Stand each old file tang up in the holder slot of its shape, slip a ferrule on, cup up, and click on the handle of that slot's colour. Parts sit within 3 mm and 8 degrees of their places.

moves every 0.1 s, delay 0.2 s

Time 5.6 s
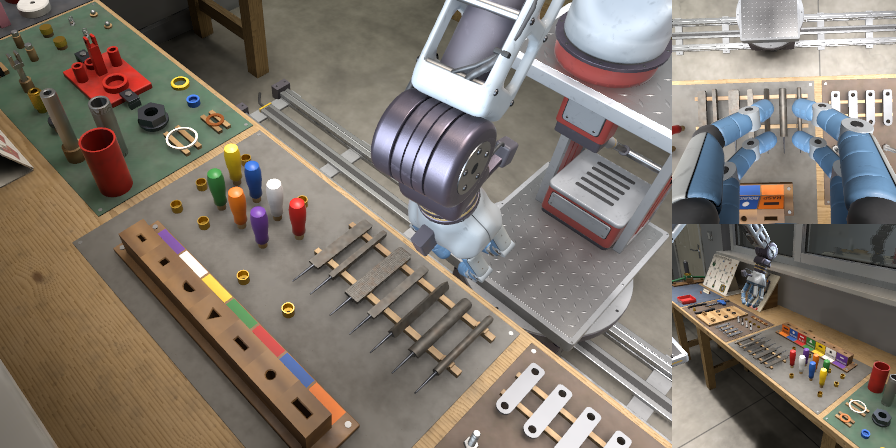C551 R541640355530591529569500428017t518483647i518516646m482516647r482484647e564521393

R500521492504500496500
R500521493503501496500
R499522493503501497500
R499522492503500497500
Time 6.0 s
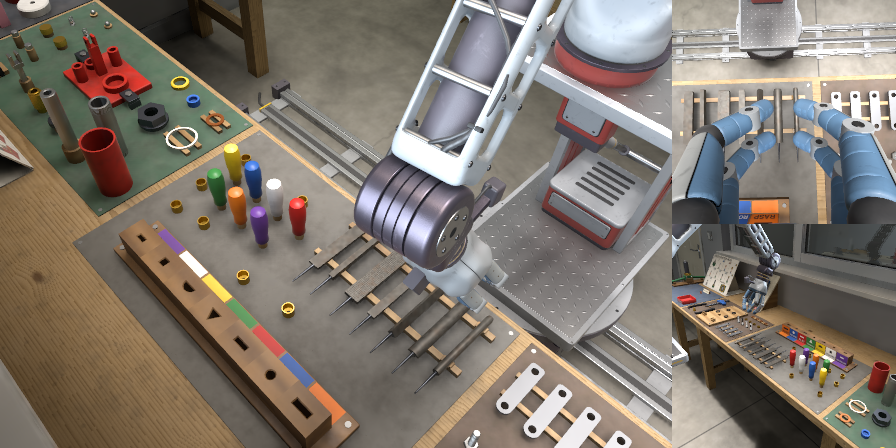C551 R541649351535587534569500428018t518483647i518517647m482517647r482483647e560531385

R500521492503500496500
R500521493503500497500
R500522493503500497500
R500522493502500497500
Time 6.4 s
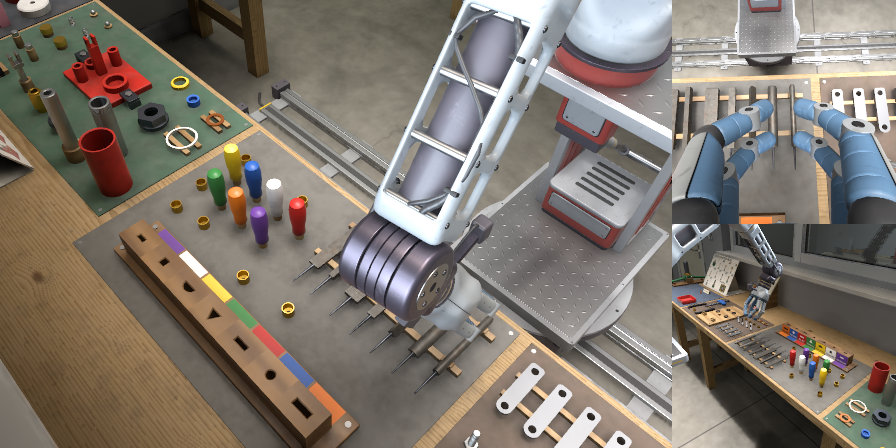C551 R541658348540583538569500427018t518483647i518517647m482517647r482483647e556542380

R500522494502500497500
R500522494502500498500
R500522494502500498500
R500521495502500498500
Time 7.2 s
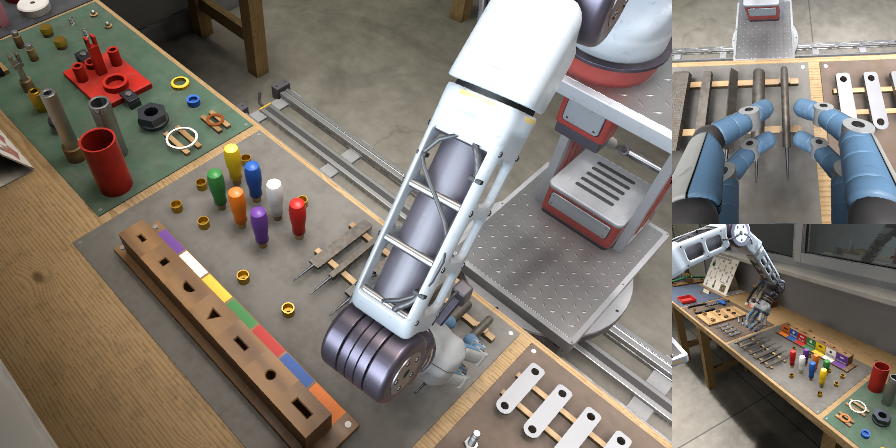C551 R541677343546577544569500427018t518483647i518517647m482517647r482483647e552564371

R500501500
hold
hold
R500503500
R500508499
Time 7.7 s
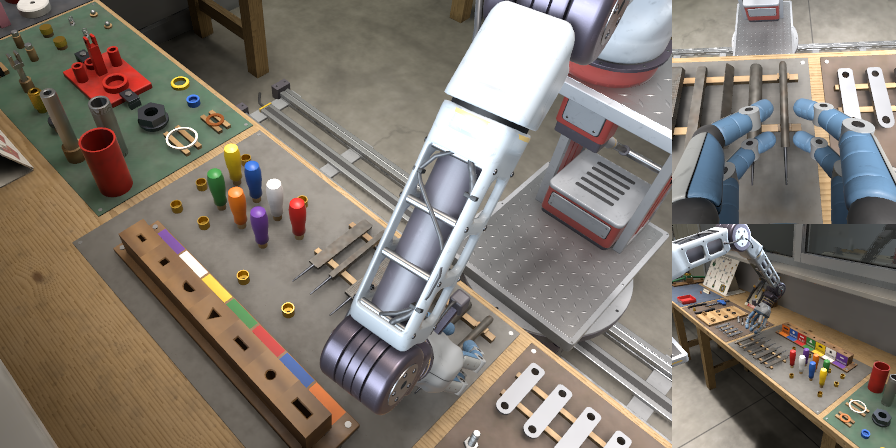C551 R541679343547577544569500427018t518483647i518517647m482517647r482483647e551567371

R499514499
R499517499499499500500t500502500i500498500m500498500r500502500
R500515500t500506500i500495500m500495500r500505500
R500509500m500495500r500505500
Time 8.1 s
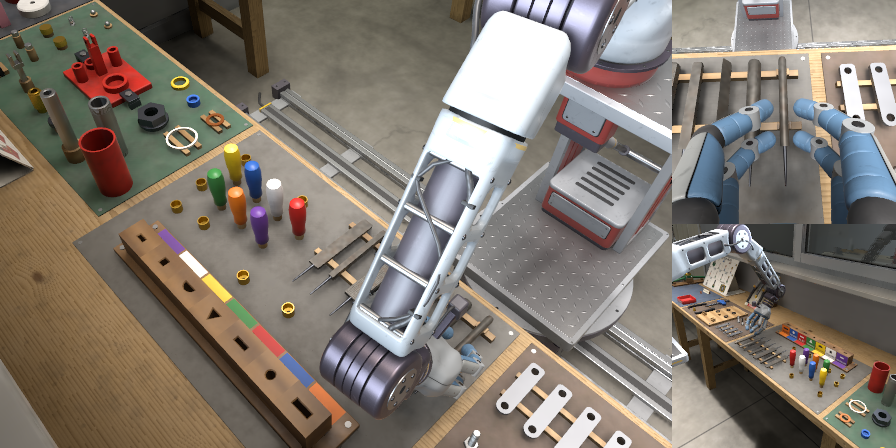C551 R541682342546577544569500427018t518483647i518517647m482517647r482483647e551570370

R500504500t500506500i500495500m500495500r500505500
Rt500506500i500495500m500495500r500505500
Rt500506500i500495500m500499500r500501500
Rt500505500i500495500m500500499r500500499
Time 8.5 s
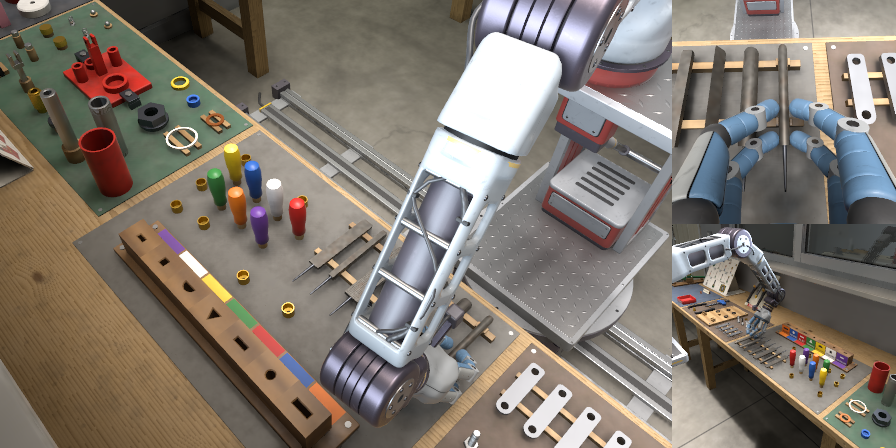C551 R541687342546577544569500428005t518490647i518512647m482513647r482487647e551573369

Ri500495500
Rt500503498i500496498m500493498r500507498
Rt500503498i500495497m500492498r500508498
Rm500492498r500508498
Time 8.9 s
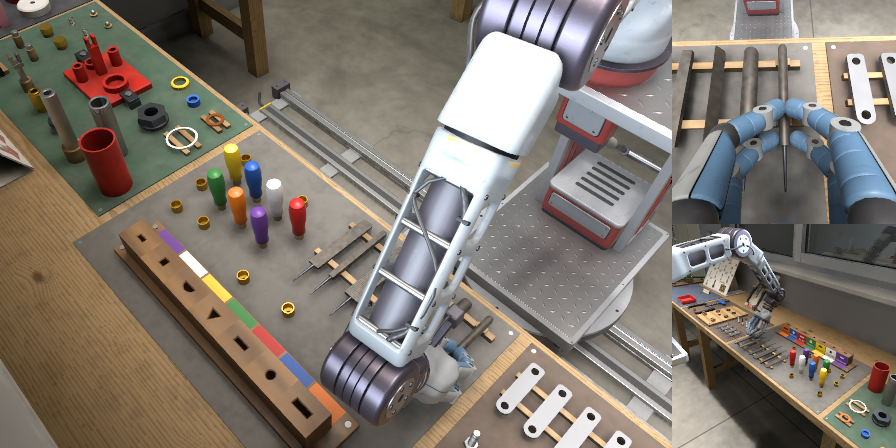C551 R541687342546577544569500428000t518495647i518508647m482512647r482488647e551573369

Ri500496498
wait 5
R500499500500500501500
R501497501498500502500
R502492502495500505500
R503486503492500509500
R506480505488500513500
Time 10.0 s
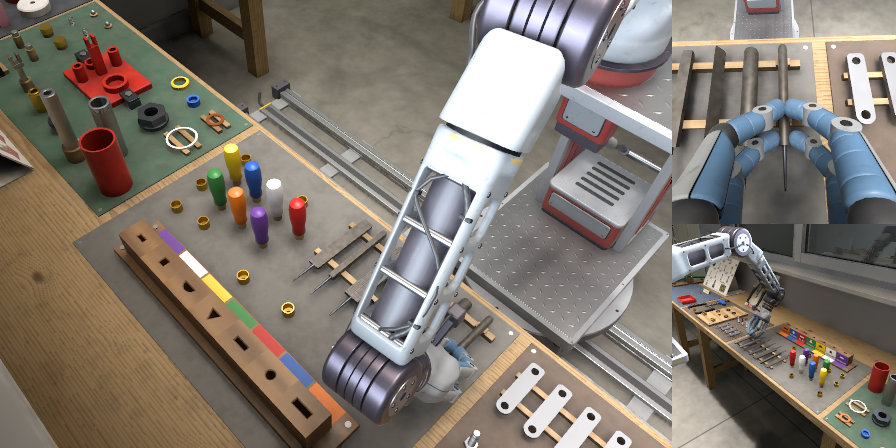C551 R541686342545578543569500428000t518495647i518508646m482512647r482488647e551571370

R508478508486500515500i500497498
R510478511484500516500
R511480512484500516500
R513480514484500515500
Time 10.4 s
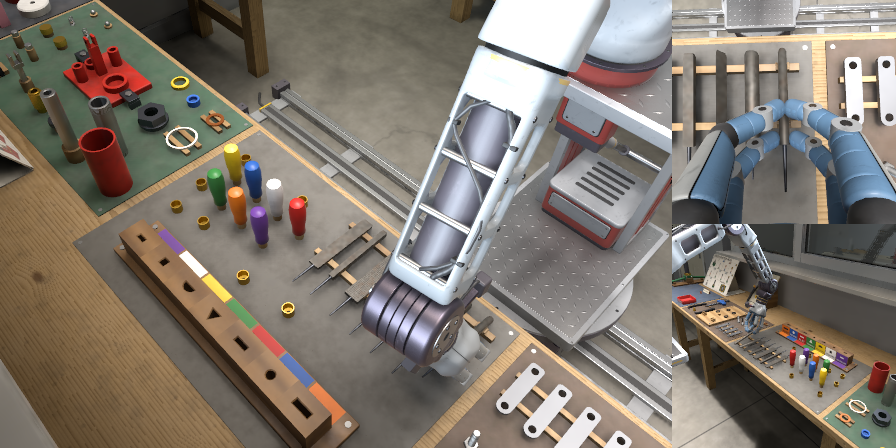C551 R544678345528592526569500428000t518495647i518508646m482512647r482488647e559543377

R513482515483500514500
R514484517483501513500
R515486518483501512500
R517488519485501513500
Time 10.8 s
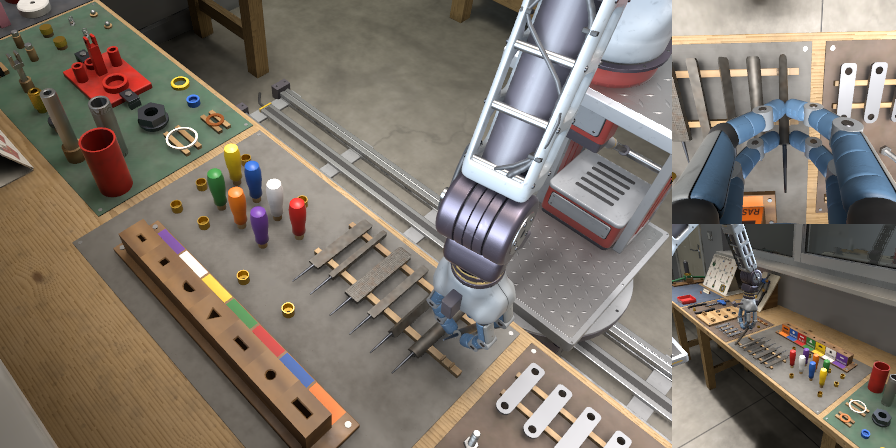C551 R548671349509600505569497428000t518495646i518508646m482512647r482488647e566527385

R519490518486501515500
R520493515488501516500
R517493513490500515500
R508493509493500513500
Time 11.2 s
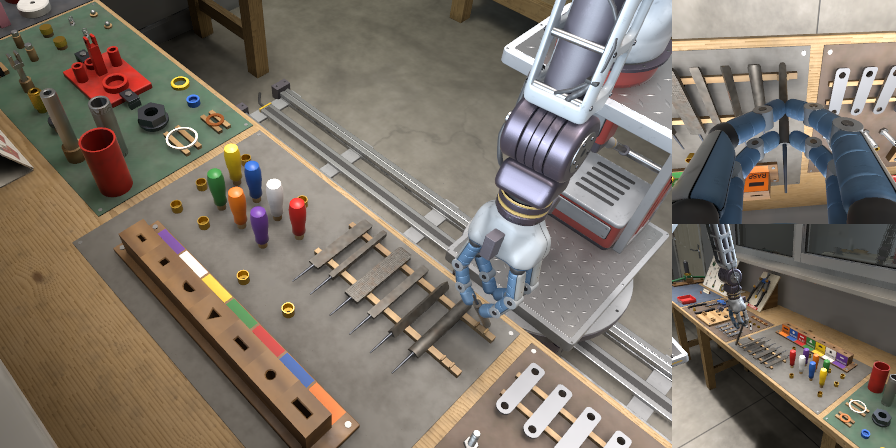C551 R555666357489598481569494428000t518495646i518508646m482512647r482488647e575515392

R499491504495500509500
R487489498497500506500
R477486495497501504500
R466484492496501505500
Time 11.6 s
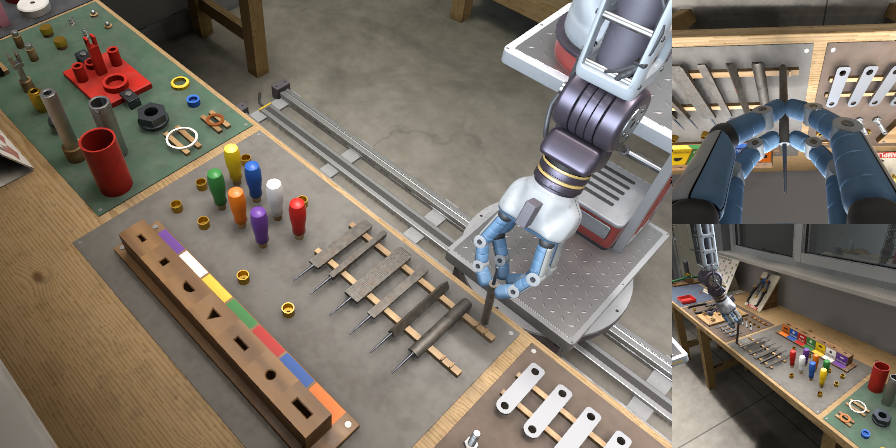C551 R558663360471591470570499428000t518495646i518508646m482512647r482488647e582513391

R458483490495500506500
R451485488494500507500
R448487487493500507500i500496499
R446490486493500508500
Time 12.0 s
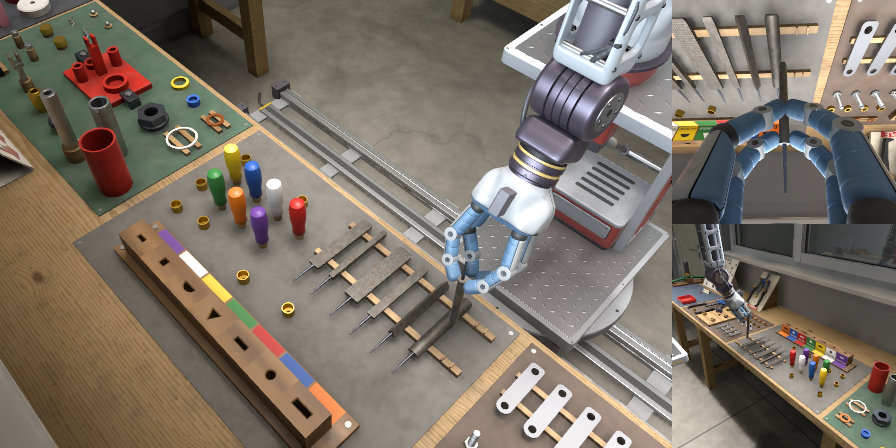C551 R544656357464587465569500428000t518495646i518508646m482512647r482488647e577511397

R445492486493500508500
R444494485492500508500
R445495484492500508500
R449498483493500507500
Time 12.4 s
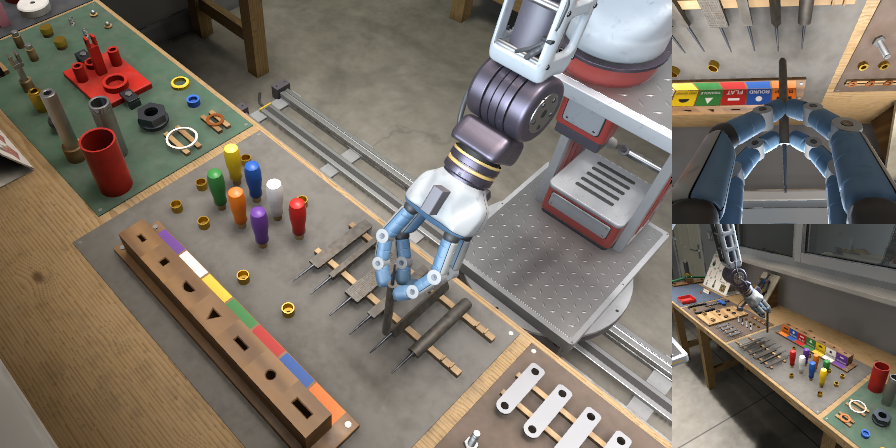C551 R521651351455578457569500428000t518495646i518508646m482512647r482488647e567513401

R453499484494500506500
R461500486496500505500
R469500488497500504500
R479501490497500503500
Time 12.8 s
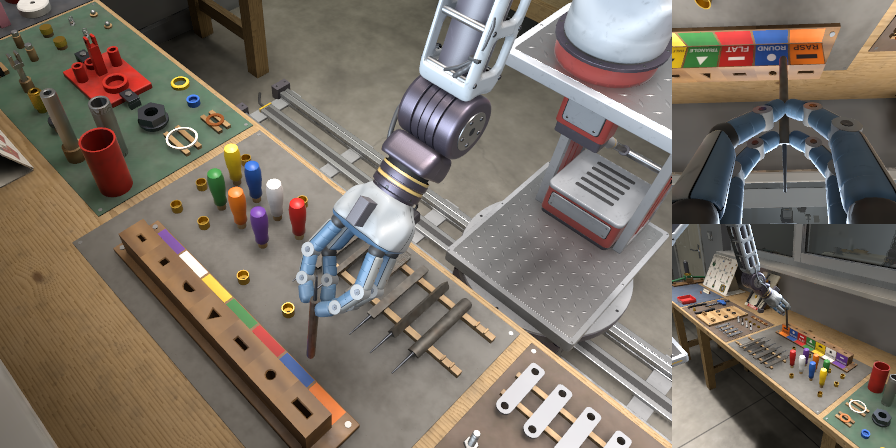C551 R496650343447568449569500428000t518495646i518508646m482512647r482488647e554522400

R486501494
R493500497
R497500498
hold
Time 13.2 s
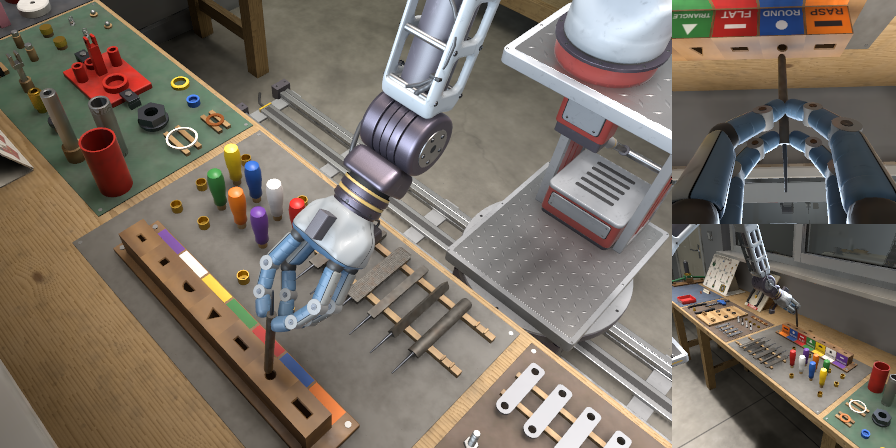C551 R488650339445565447569500428000t518495646i518508646m482512647r482488647e551525400

hold
hold
hold
hold
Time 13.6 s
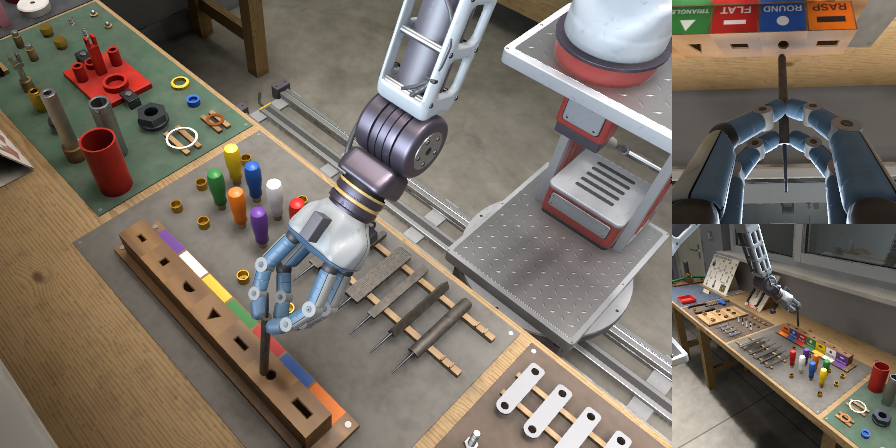C551 R487650338445565447569500428000t518495646i518508646m482512647r482488647e551525400

hold
hold
hold
hold
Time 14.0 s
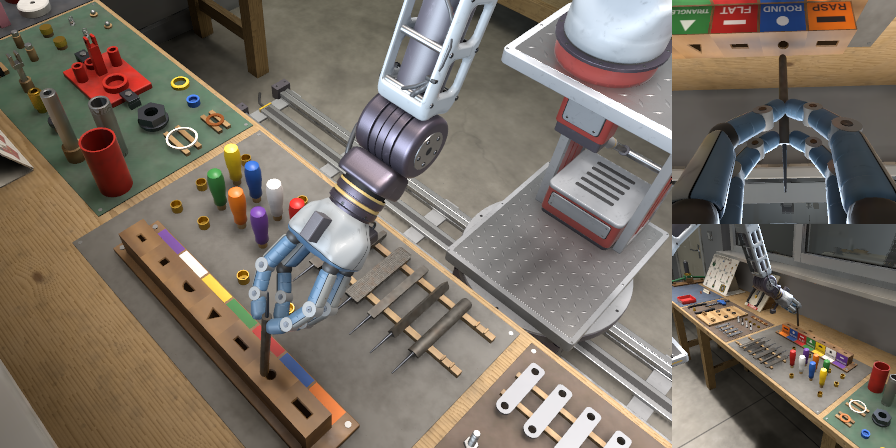C551 R487650338445565447569500428000t518495646i518508646m482512647r482488647e551525400

hold
hold
hold
hold
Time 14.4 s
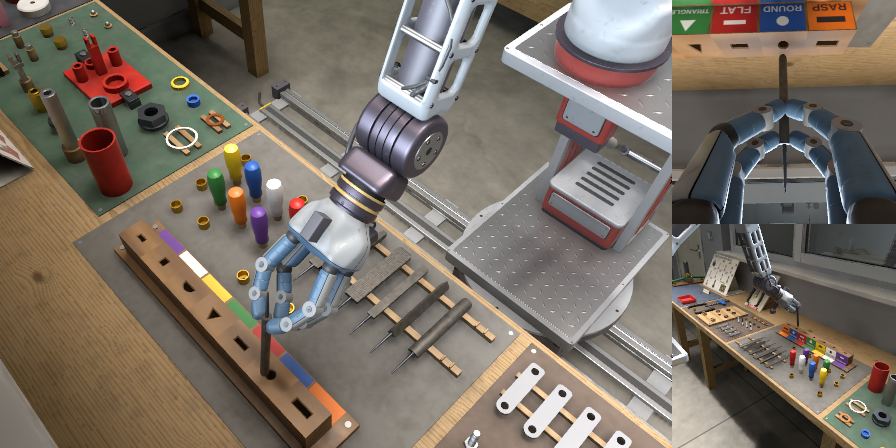C551 R487650338445565447569500428000t518495646i518508646m482512647r482488647e551525400

R501501501
R502502501
R502503501
R503504501
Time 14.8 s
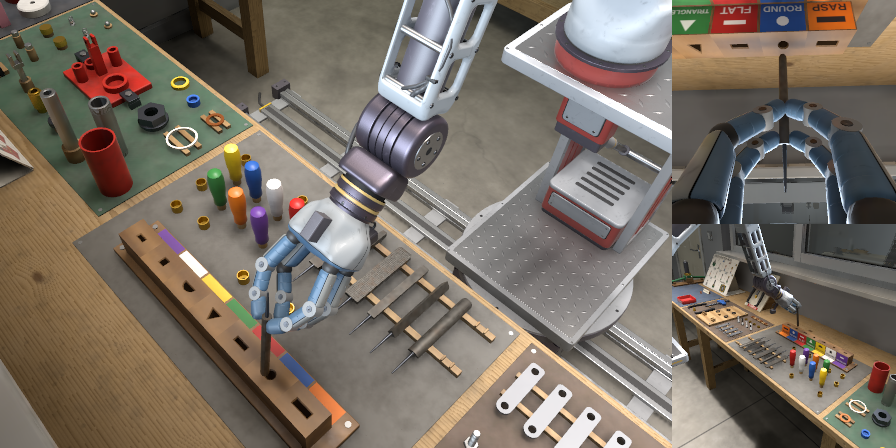C551 R487650339445565447569500428000t518495646i518508646m482512647r482488647e551525399

R503507502
R502508502
R501508501
R501506501
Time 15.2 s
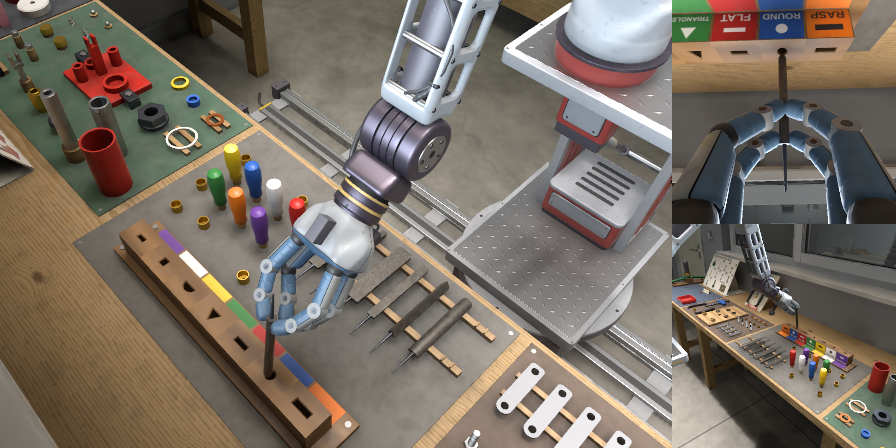C551 R488652339445565447569500428000t518495646i518508646m482512647r482488647e551526399

hold
R500501500
hold
hold
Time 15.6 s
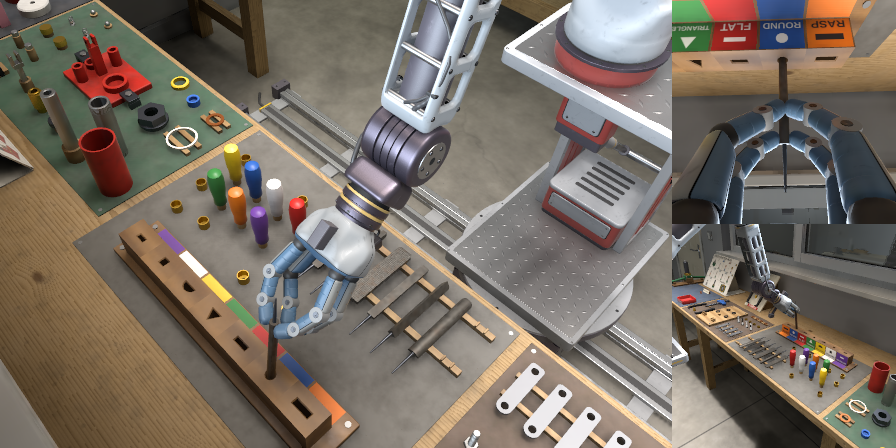C551 R488655339445565447569500428000t518495646i518508646m482512647r482488647e550528398

hold
R499500499
R498501498
R496502497
R494503496
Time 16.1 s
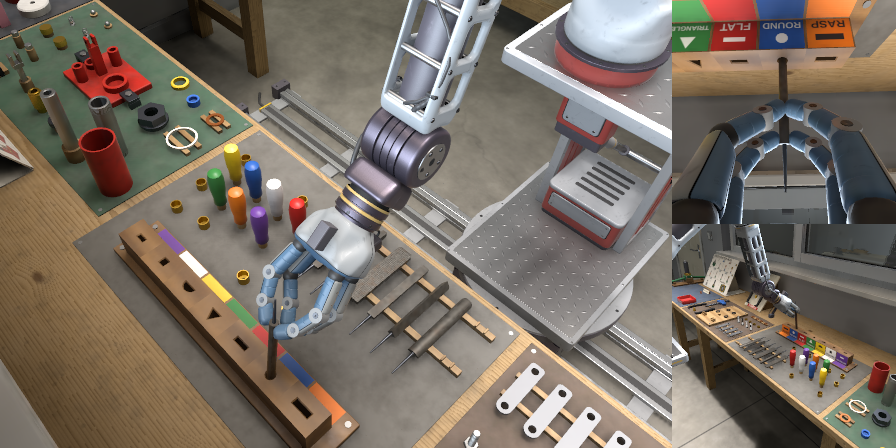C551 R488655339445564447569500428000t518495646i518508646m482512647r482488647e549528398

R494506495
R495510496
R497515497
R499519499
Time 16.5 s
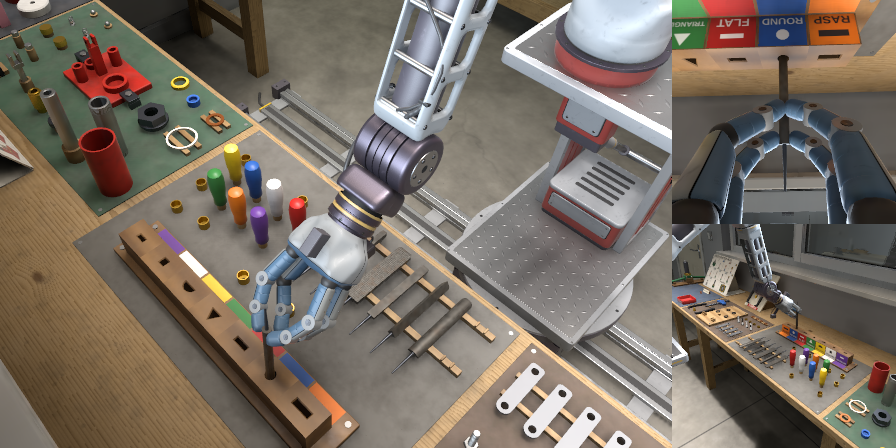C551 R486656338445565447569500428000t518495646i518508646m482512647r482488647e548531397

R500517499t500498499i500500499m500496498r500504498
R500510500t500491500i500507500m500502499r500498499
Rt500487500i500511500m500506499r500494499
Ri500510501m500507500r500493500
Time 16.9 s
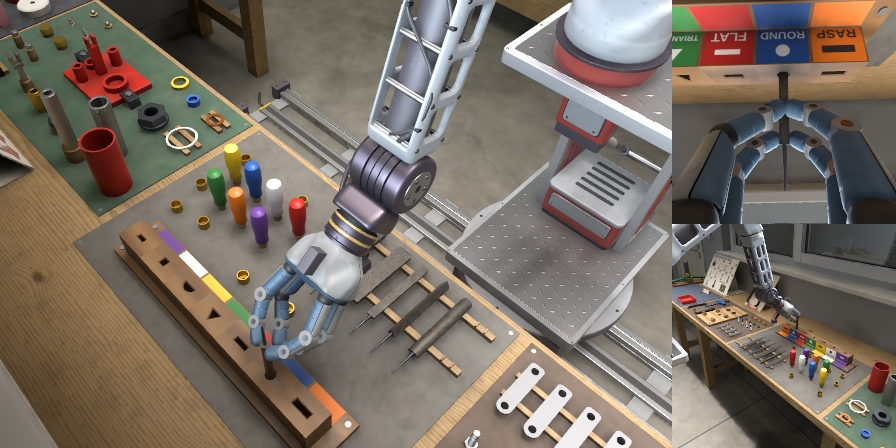C551 R485664337445565447569500428000t518494646i518508646m482512647r482488647e545537394

Rr500495500
Ri500502500m500502500
hold
hold
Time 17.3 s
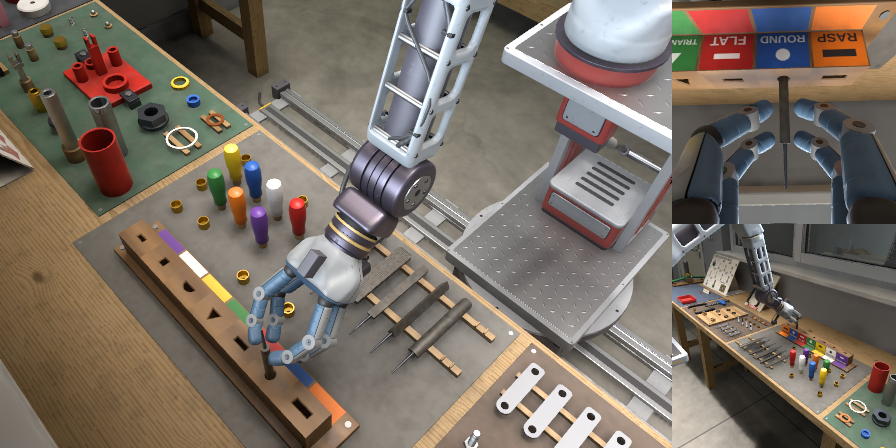C551 R485664337445564447569500428021t518482646i518518647m482519647r482482647e545537394

hold
R504497503
R509492507502500498500m500501500
R519488514507500493500
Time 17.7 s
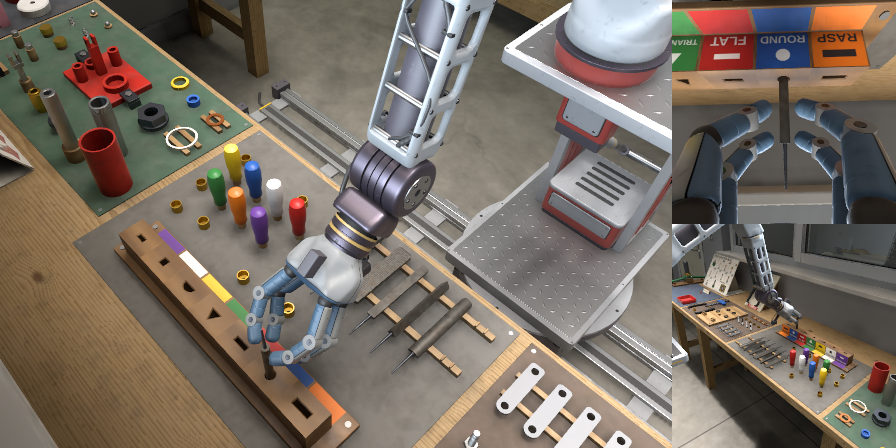C551 R485664337445564447569500428021t518481646i518519646m482518647r482481647e545537394

R528488519512500487500
R534492520517500481500
R536499519522500477500
R534504516524500474500
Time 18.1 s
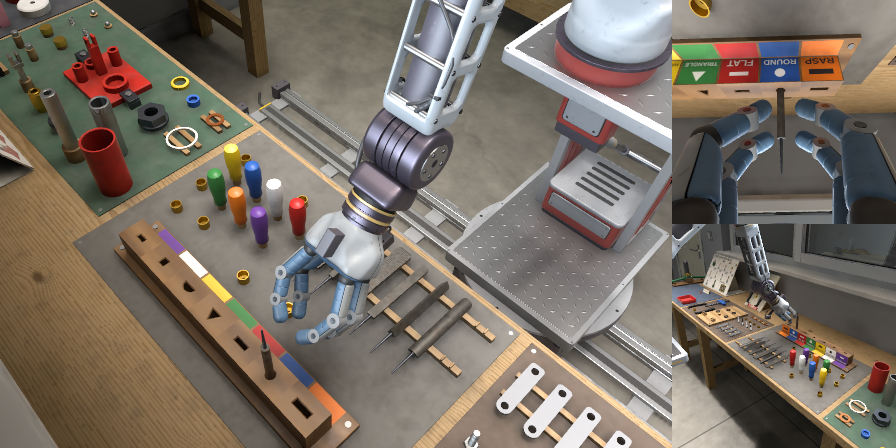C551 R495660344455577456569500428021t518481646i518519646m482519647r482481647e550528397

R531508513525500473500
R528511510526500473500
R526514509526500473500
R525518508526500472500
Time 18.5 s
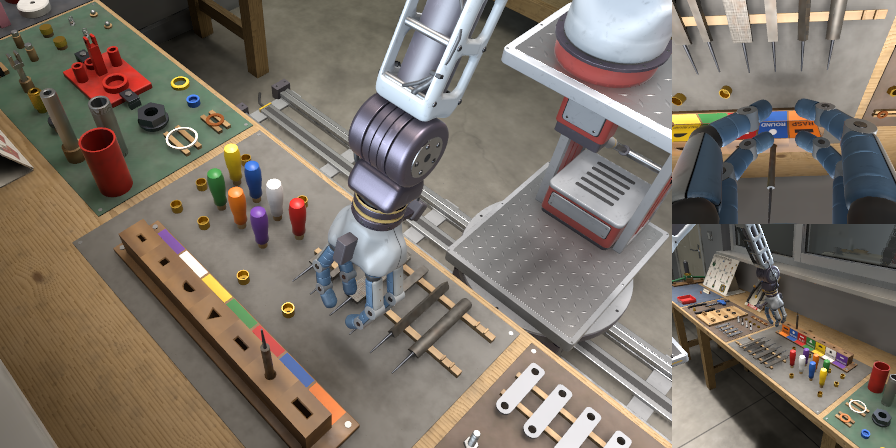C551 R510663351488598488569499428021t518481646i518519646m482519647r482481647e555524398

R524522507527500472500
R521526506526500473500
R517529505522500476500
R512525503516500483500
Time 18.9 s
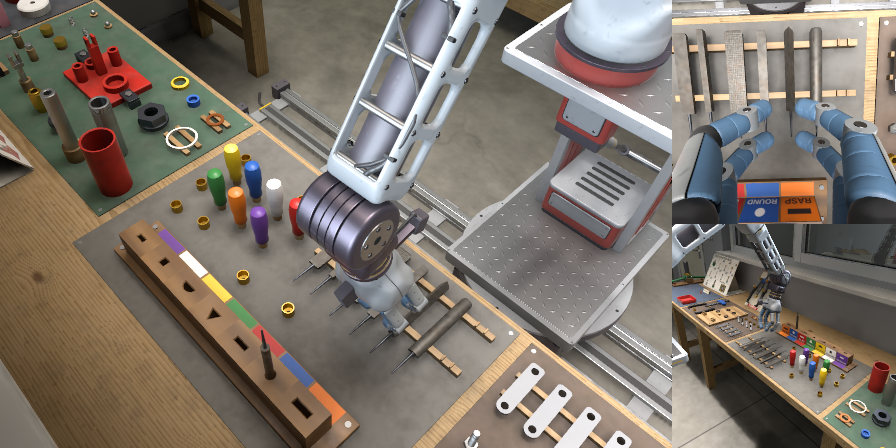C551 R522671356527593526569500427021t518481646i518519646m482519647r482481647e548540388

R507518501510499490500
R503509500
R500503500501500499500
hold
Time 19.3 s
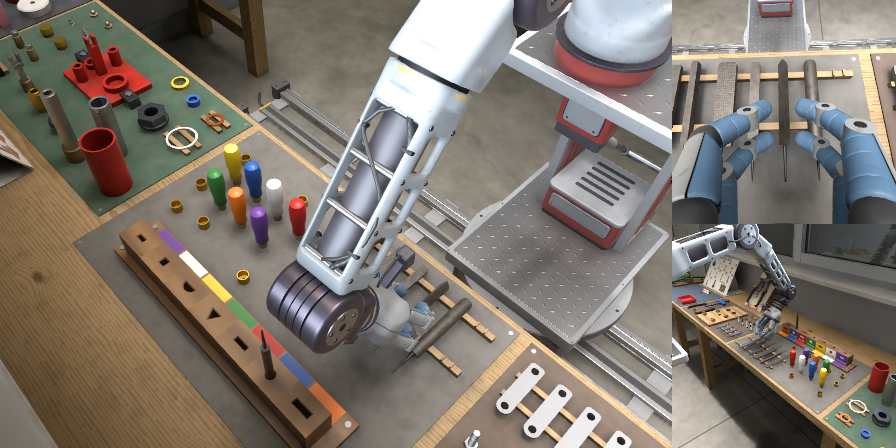C551 R527680357546577544569500428021t518481646i518519646m482519647r482481647e542565379

hold
R500505501
R500511500
R500517500
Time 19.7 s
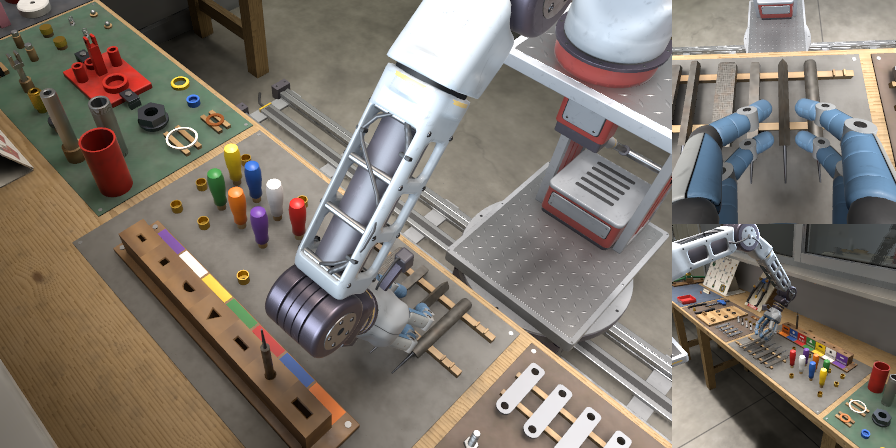C551 R527680357546577544569500428021t518481646i518519646m482519647r482481647e542565379

R500520500t500501500i500499500m500498500r500502500
R500516500t500504500i500496500m500495500r500505500
R500510500m500495500
R500504500t500504500i500496500m500495500r500505500
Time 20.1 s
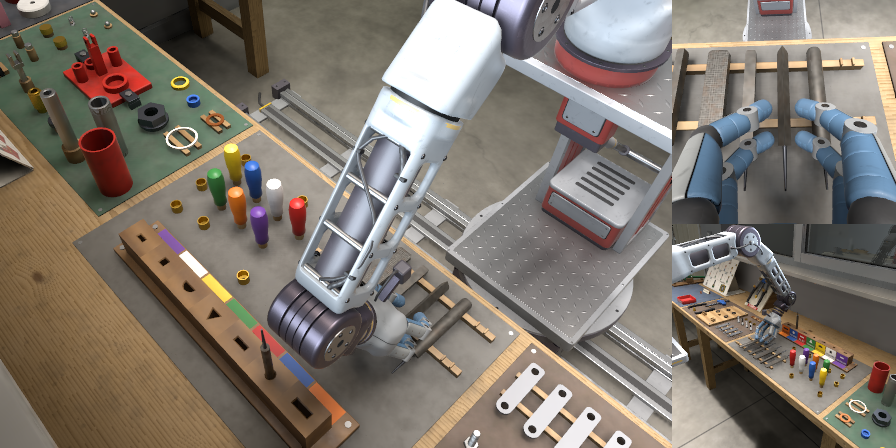C551 R526687357546577544569500428020t518482646i518518646m482518647r482482647e541571378

Rt500504500i500496500m500495500r500505500
Rt500504500i500496500
R500503500500500499500t500504500i500496500m500499499r500501499
Rt500504500i500496500m500499499
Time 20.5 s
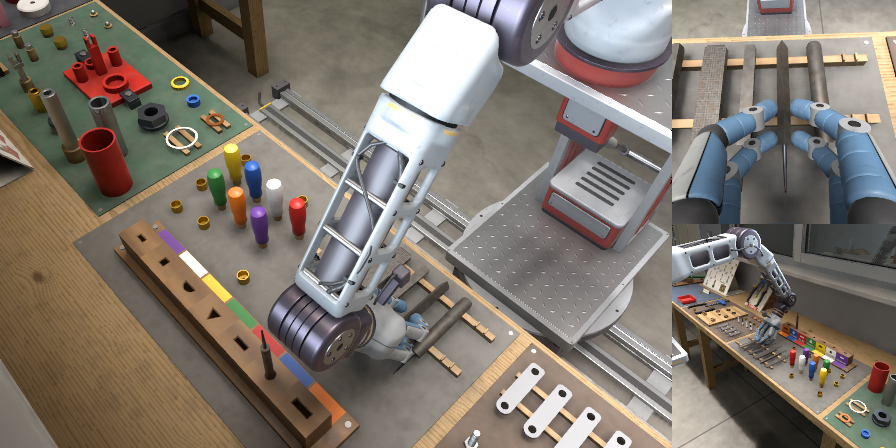C551 R526688357546577544569500428009t518488646i518513646m482515647r482485647e541572378

Rt500504500i500496500
Rt500504500i500495500m500499500r500501500
R500502500t500504500i500495500m500500501r500499500
Rt500501499i500498499m500497499r500503499
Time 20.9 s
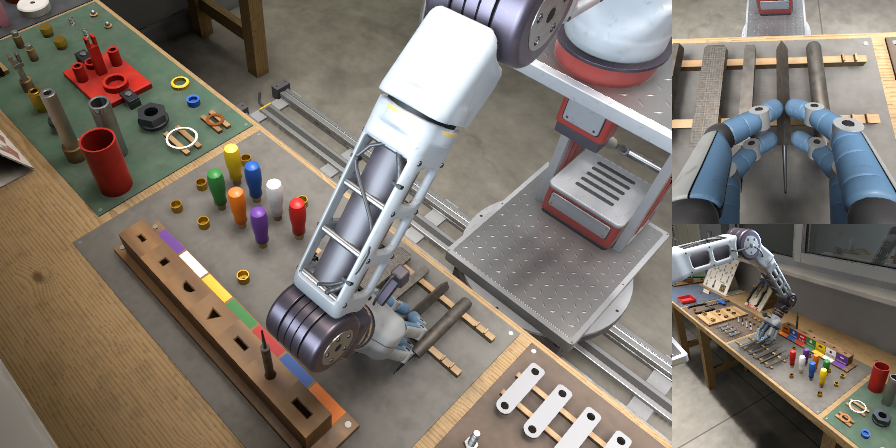C551 R526688357547577544569500428000t518493646i518509646m482514646r482485646e541573378

Rt500505497i500492496m500491497r500509497
Rt500502498i500496497m500495498r500505498
Ri500497498
Rr500504499
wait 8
R500501501499500501500
R501499501498500503500
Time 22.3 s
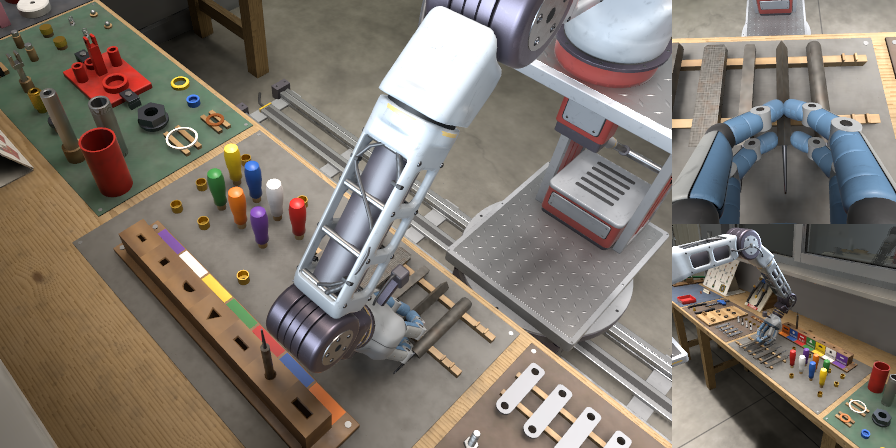C551 R526688357547577544569500428000t518494646i518507646m482514646r482486646e541573378

R502494502495500506500
R503487503491500509500
R504482504487500513500
R506481505485500516500
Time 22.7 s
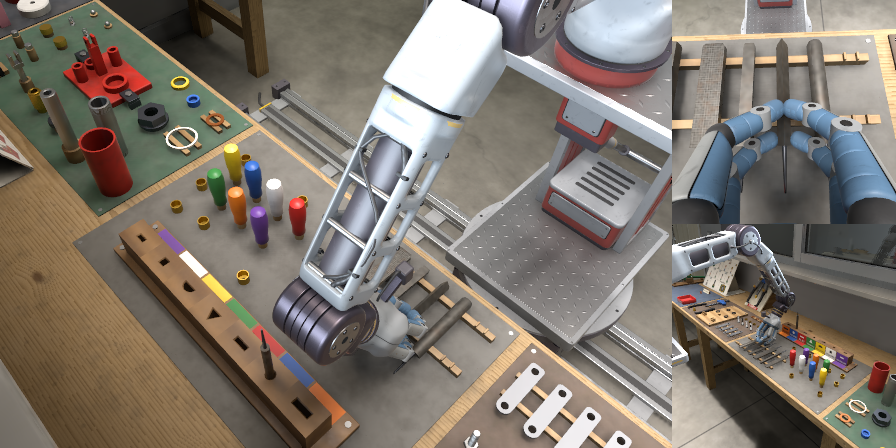C551 R527688358543580541569500428000t518494646i518507646m482514646r482486646e542568378

R508481507485500517500
R508482509485501517500
R507484510485503517500
R506485511486506516500
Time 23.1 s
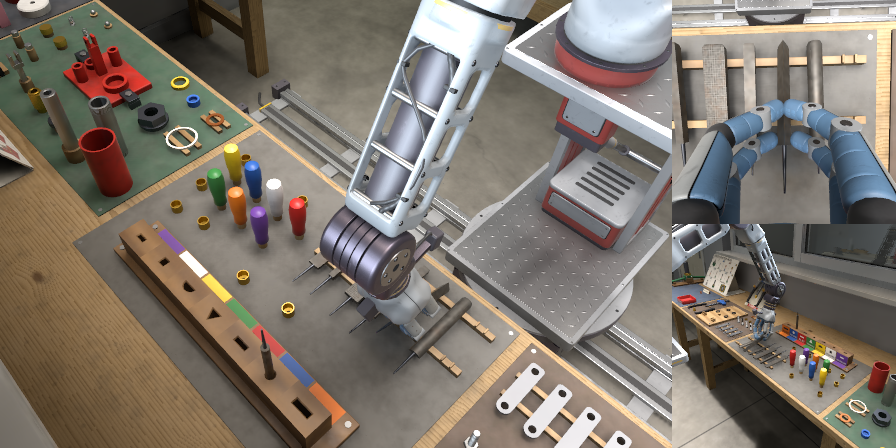C551 R529680359524595523569500428000t518494646i518507646m482514646r482486646e549544385

R504488513489512513500
R501491515492516511500
R500494514494518509500
R501494513496519508500
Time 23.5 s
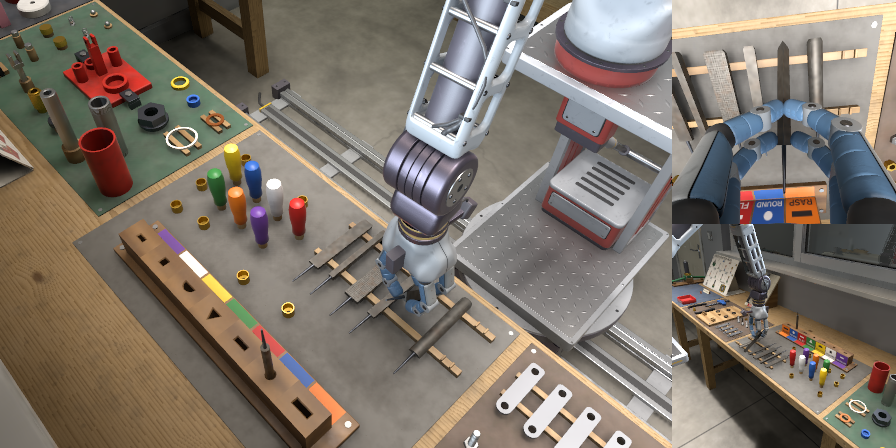C551 R531674364502600502561500421000t518494646i518507646m482514646r482486646e556527393

R501496511497517506500
R501497508498515505500
R501498507499513504500
R502497506499511504500
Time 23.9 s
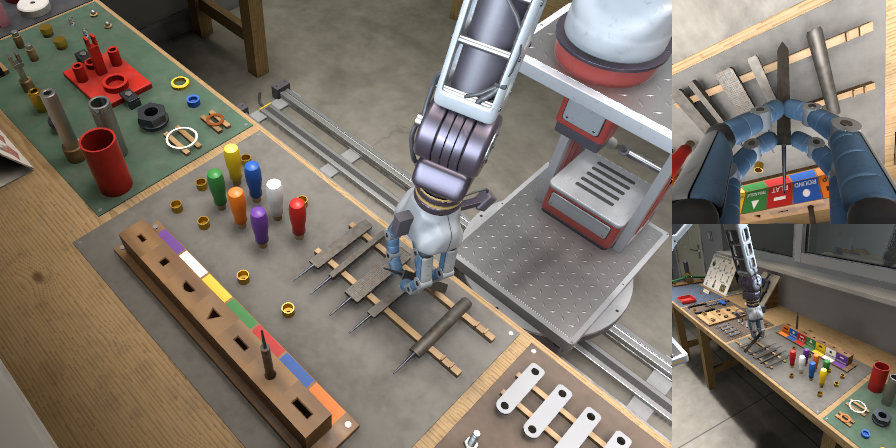C551 R531672370490599496539500408000t518494646i518507646m482514646r482486646e559522396

R502497506499511504500
R503498506500512503500
R503498506500513504500
R505498507500514505500
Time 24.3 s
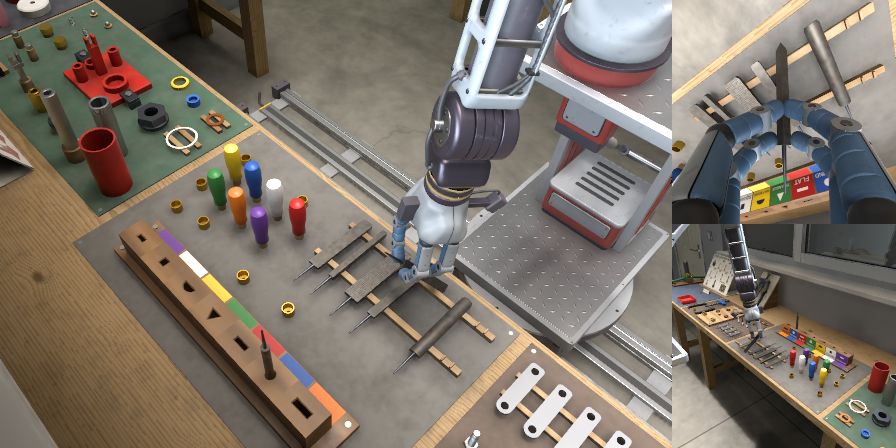C551 R531671372483598496522500402000t518494646i518507646m482514646r482486646e561520397

R506497507500517507500
R507497507500519509500
R511496505501519511500
R513495503502518513500
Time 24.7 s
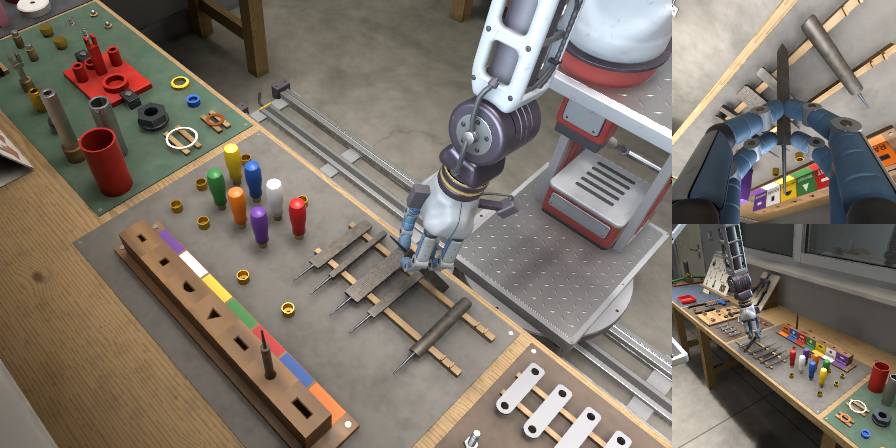C551 R533670375475597500500501400000t518494646i518507646m482514646r482486646e564519395

R517495501504513516500
R519495498505508519500
R522497495505504521500
R521497494506502521500
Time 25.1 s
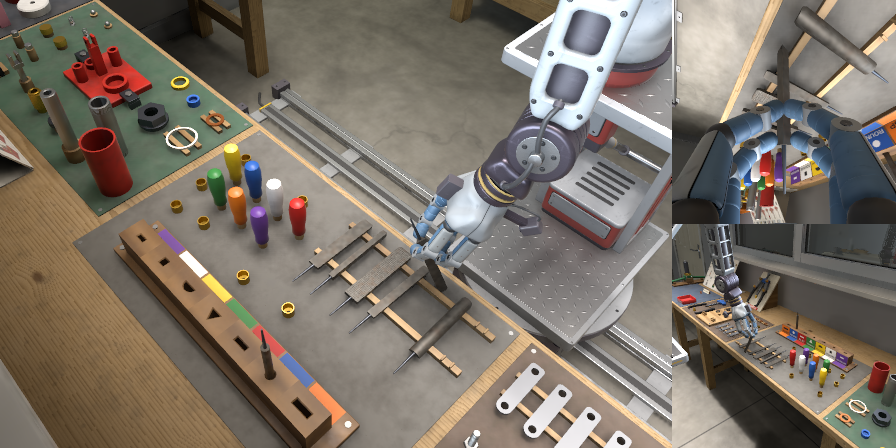C551 R538668377458590511476500403000t518494646i518507646m482514646r482486646e574520388

R517497494506500518500
R510497495504500515500
R498494496503500509500
R486490496502500504500
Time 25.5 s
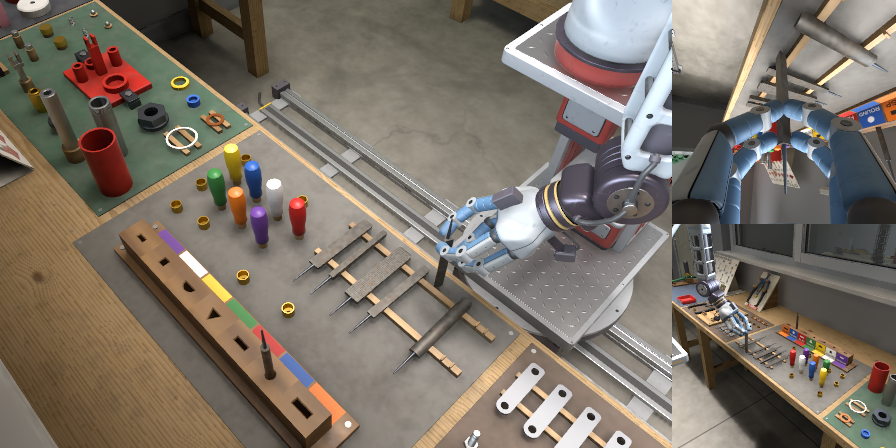C551 R546666375435573519472500404000t518494646i518507646m482514646r482486646e589527374

R473485495
R464483493500500501500
R454483493
R448484491
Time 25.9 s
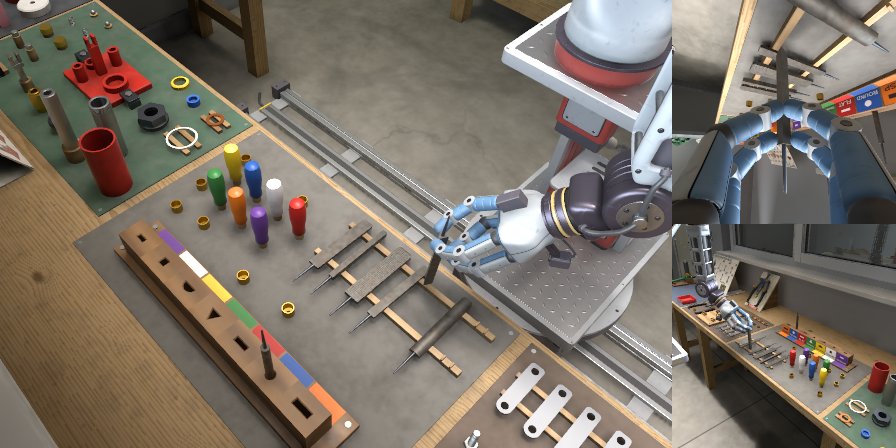C551 R541662373428567521472500404000t518494646i518507646m482514646r482486646e589527374

R444485490
R443488490500500501500
R441490489
R441492488500499502500
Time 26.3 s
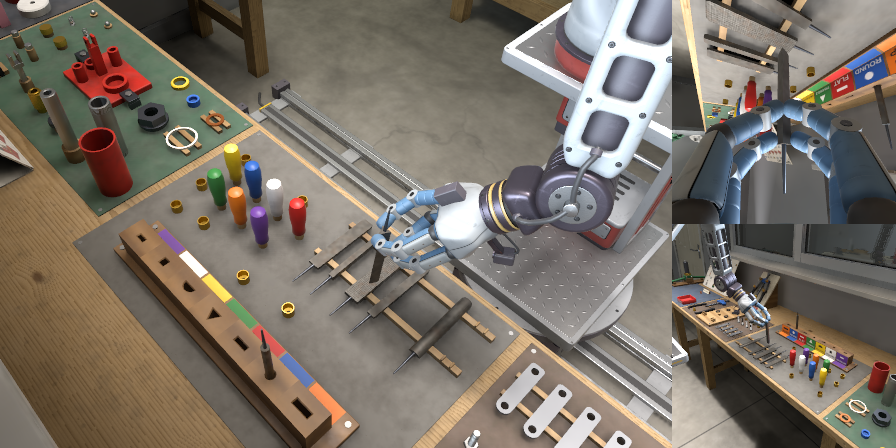C551 R519654369428566521472500404000t518494646i518507646m482514646r482486646e576524382

R441493487
R443495487
R446496486
R450498486
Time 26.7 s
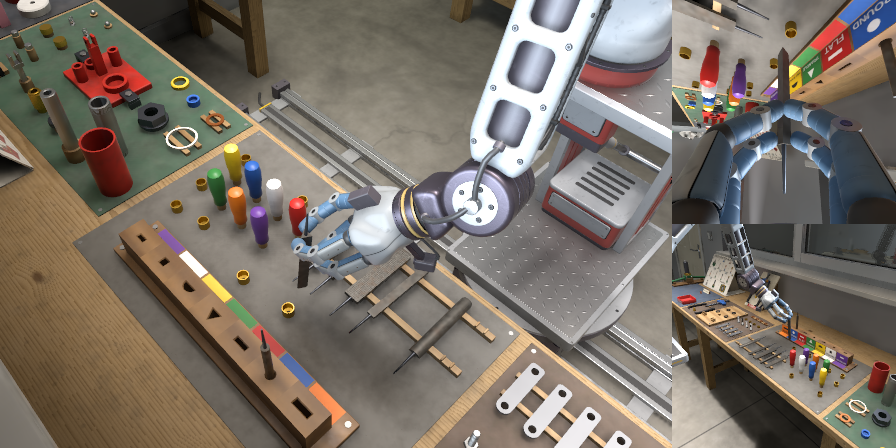C551 R490650364427565522472500404000t518494646i518507646m482514646r482486646e561529387

R458499487
R467500488500500501500
R478500491
R486501494
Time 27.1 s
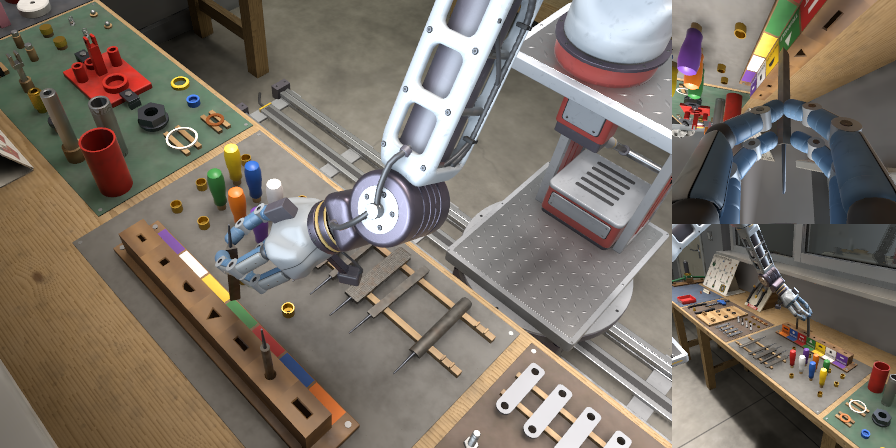C551 R470649358427565522472500404000t518494646i518507646m482514646r482486646e552536388

R493500497
R497501498
hold
hold
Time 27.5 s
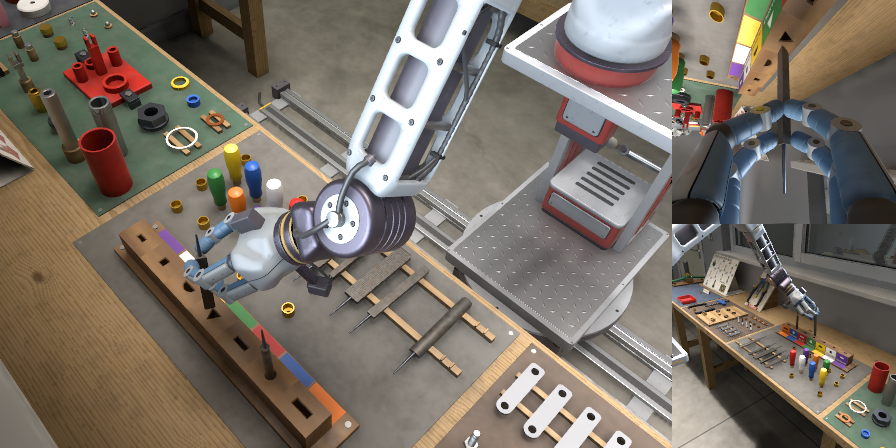C551 R464650356427564522472500404000t518494646i518507646m482514646r482486646e551538387

hold
hold
hold
hold
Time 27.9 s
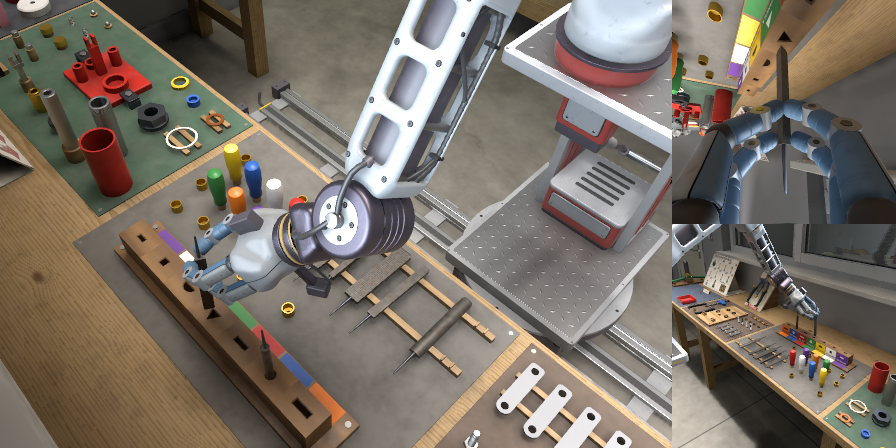C551 R464650356427564522472500404000t518494646i518507646m482514646r482486646e550538387

hold
hold
hold
hold
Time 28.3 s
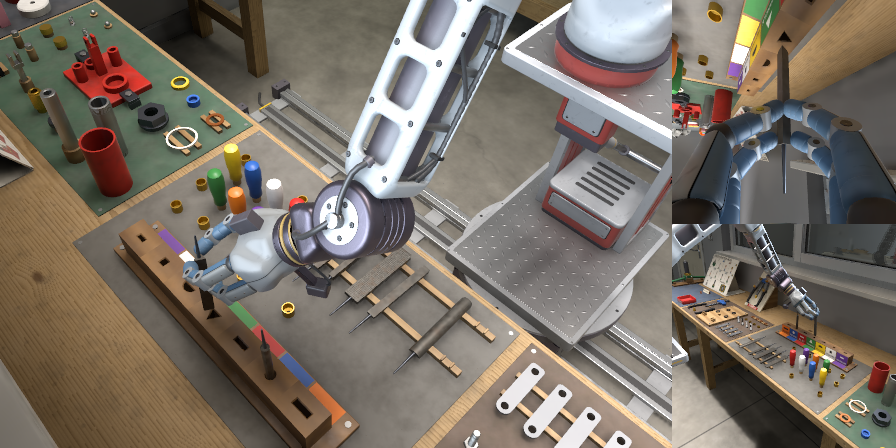C551 R464650355427564522472500404000t518494646i518507646m482514646r482486646e550538387

hold
hold
hold
hold
